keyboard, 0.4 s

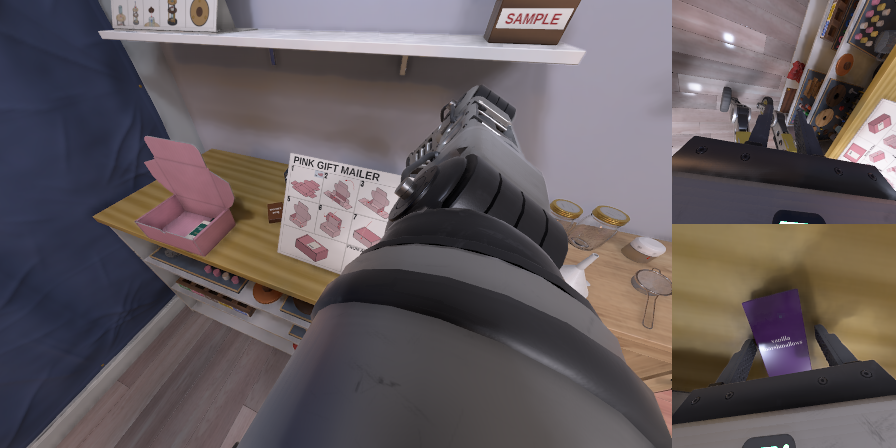R 244 536 616, 0 100 8, 100 0 -2, 82. L -359 411 -90, 13 91 38, 28 -40 87, 30. Base. Head -62 44. Camera 1352, 0 69 72, 100 0 0

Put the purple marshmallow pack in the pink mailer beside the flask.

R> x6
